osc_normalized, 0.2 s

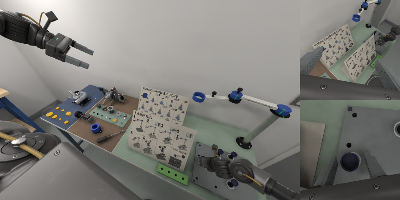R 532 -125 61, 44 23 -87, 47 -88 0, 54. L 401 496 645, 58 -60 -55, -75 -65 -9, 110. Base. Camera 124 41 822, 65 36 -67, 49 -87 0

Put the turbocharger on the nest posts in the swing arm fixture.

[-0.018, -0.010, 0.077, 0.000, 0.000, 0.000, 0.02, 0.000, 0.000, 0.000, 0.000, 0.000, 0.000, -1.00, 0.000, 0.000, 0.000]
